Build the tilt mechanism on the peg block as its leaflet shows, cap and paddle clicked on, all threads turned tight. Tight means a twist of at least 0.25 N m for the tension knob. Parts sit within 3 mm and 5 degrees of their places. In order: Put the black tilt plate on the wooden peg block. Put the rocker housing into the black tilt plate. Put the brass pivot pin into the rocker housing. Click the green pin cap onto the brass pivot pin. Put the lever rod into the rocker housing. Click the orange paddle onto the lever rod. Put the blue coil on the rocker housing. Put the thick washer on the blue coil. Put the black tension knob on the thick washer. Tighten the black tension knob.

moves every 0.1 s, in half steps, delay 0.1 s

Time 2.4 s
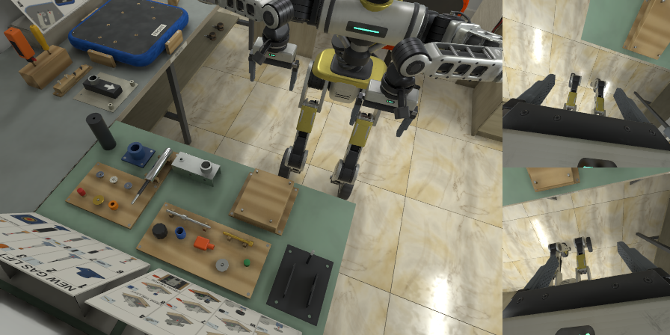C555 R516658437500600500406500533110e470614491 L582655390500600500406500533110e653610398

hold
B500500497
B500500488
B501500476
B502500465
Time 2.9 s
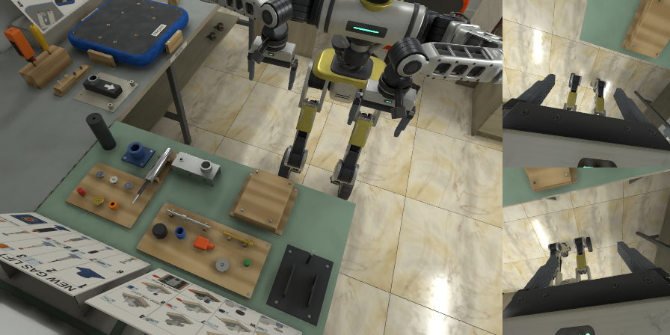C555 R515658439500600500406500535110e470614493 L579655390500600500406500535110e651610397

R498500502 L498500500 B502500454
B502500444
L498500502 B502500436
B502500430
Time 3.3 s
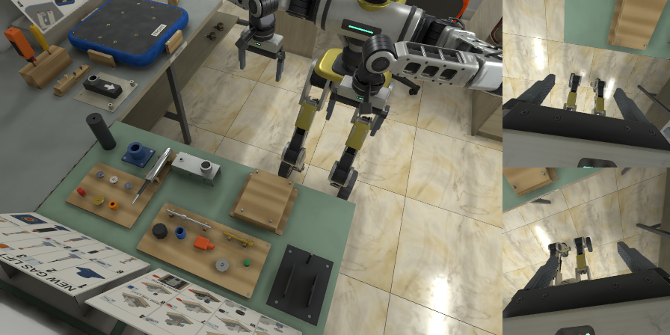C555 R507658451500600500413500549110e470615509 L563655393500600500413500549110e637610390

B502500426
B503500423
B503499421
B503499422
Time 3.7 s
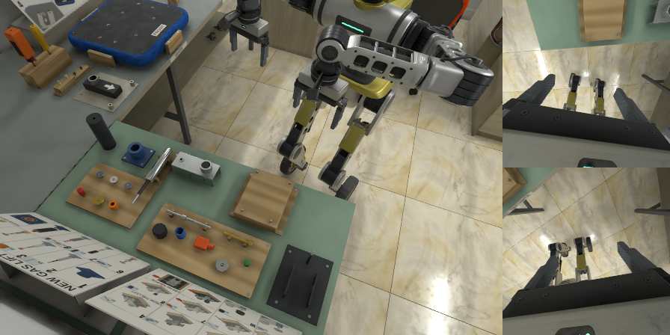C555 R498658471500600500426500567110e475615535 L540655403500600500426500567110e612610383

R500500502 B503500425
B502500429
B502500435
R500500500 B502500444
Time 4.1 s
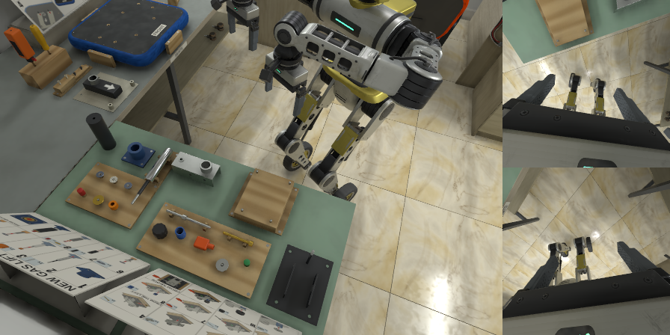C555 R494658493500600500442500582110e486615561 L520655416500600500442500582110e585610381

B502500453
B501500463
R500500498 B501500474
B500500487
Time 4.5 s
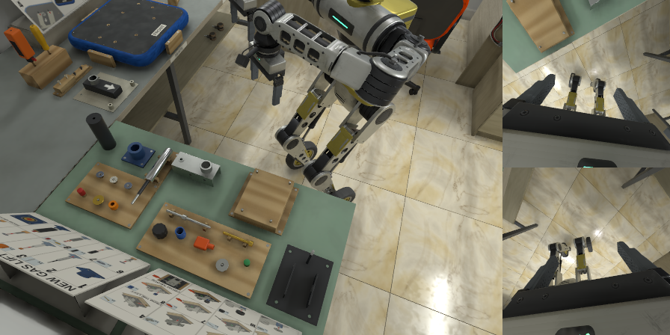C555 R494658506500600500454500589110e496615576 L510655427500600500454500589110e568610383

R501500496 L503500496 B503500499
R500500498 B510500513
B521500526
R496502497 B532501539
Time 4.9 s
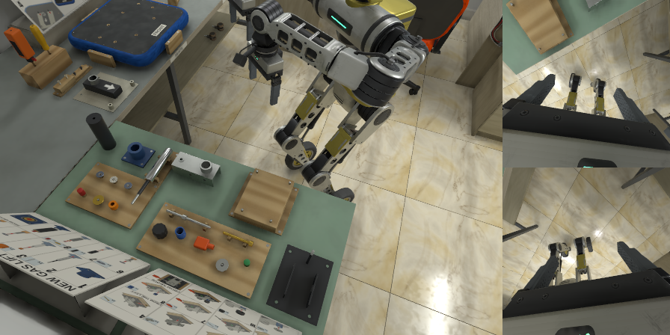C555 R492658503500600500453500588110e495614576 L509654424500600500453500588110e566610383

B541502550
B549503560
B555503567
R498500498 L500502498 B560504572
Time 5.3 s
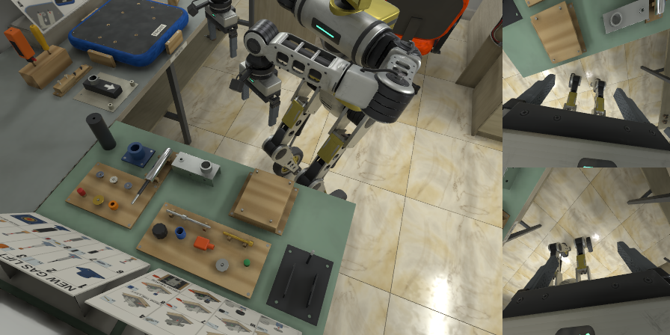C555 R476658477500600500439500579110e471614552 L505655402500600500439500580110e568610371

R500500498 B562504575
B561505576
R502500498 B559504574
L502498500 B556504569
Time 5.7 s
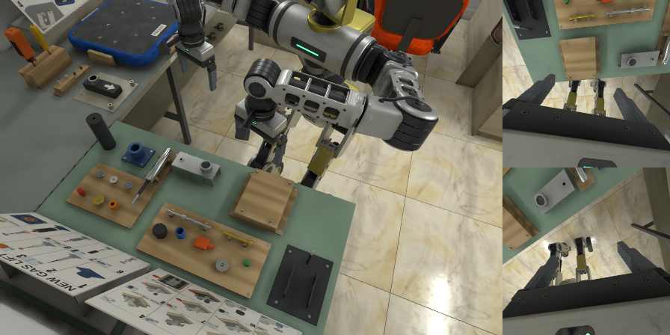C555 R460658436500600500423500564110e439614509 L506655369500600500423500564110e574610354

B550503562
B542502552
B533501541
R499498504 B523501529
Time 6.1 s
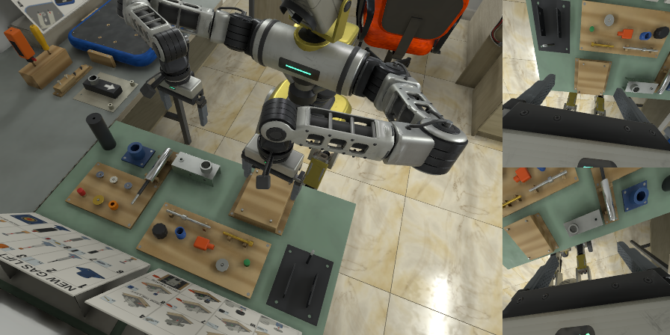C555 R456658402500600500413500549110e421614467 L512655345500600500413500550110e582610341

B512501516
R499498504 L497498504
L497498504
hold
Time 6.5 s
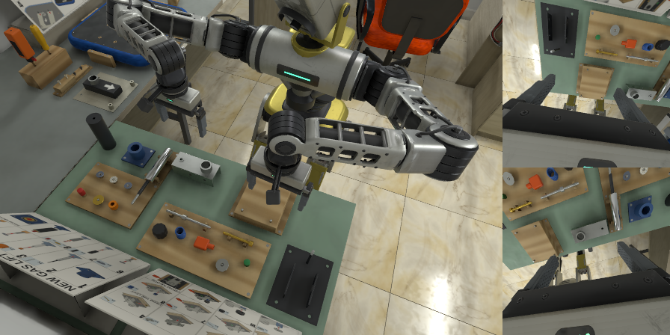C555 R455658395500600500411500546110e417614454 L514655340500600500411500546110e585610337

hold
hold
hold
R504518501 L508512489
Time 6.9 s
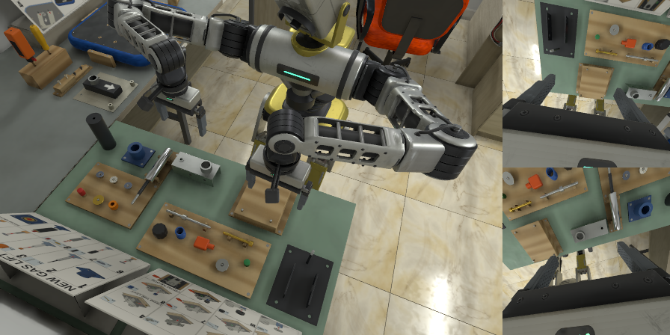C555 R455658395500600500411500546110e417614455 L514655340500600500411500546110e585610337

R510542502500498500460 L516528476500498500480
R516572503500496500500 L527548460
R522594504500496500500 L537564447500496500500
R526608504500496500500e495530483 L545576438
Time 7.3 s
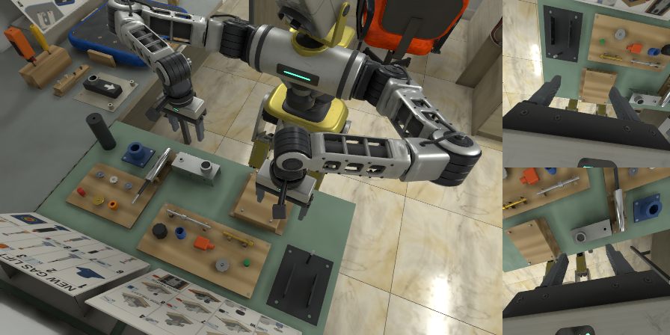C555 R458669395500600500410500544070e416617454 L518662333500600500411500545090e589614336

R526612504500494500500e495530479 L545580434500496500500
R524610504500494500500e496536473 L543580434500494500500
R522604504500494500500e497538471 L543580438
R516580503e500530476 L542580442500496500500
